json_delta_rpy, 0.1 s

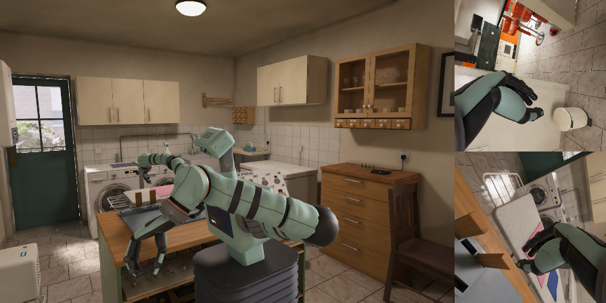R 128 -900 1049, -36 -2 -93, 5 -100 0, 15, tips 13 26 105, 18 53 106, 3 53 105. L 506 378 1169, 20 30 -93, -84 54 -1, 15, tips 13 -26 105, 17 -54 105, 4 -53 105. Base. Camera 640 903 1474, -53 -84 -12, -84 53 -1

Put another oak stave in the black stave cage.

{"right": {"position": {"x": -1.3, "y": 0.1, "z": 0.1}, "rotation": {"roll": 0.0, "pitch": -0.2, "yaw": 0.0}}, "left": {"position": {"x": -1.4, "y": 0.1, "z": 0.5}}, "base": {"forward": -0.3, "left": 0.2, "turn_left": 0.0}}
